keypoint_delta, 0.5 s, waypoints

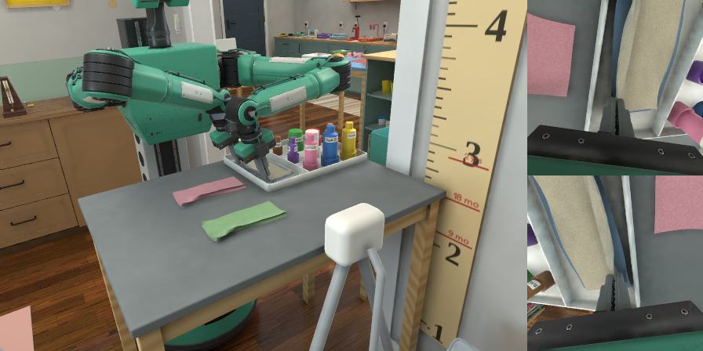R -103 457 1160, 24 96 17, -80 30 -53, 2. L -18 457 1037, 25 95 17, 79 -30 53, 2. Base. Camera 489, -2 41 91, 100 5 0

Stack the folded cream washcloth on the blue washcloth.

R499501500512495509488504493 L499502500513494507489503491 B500500500
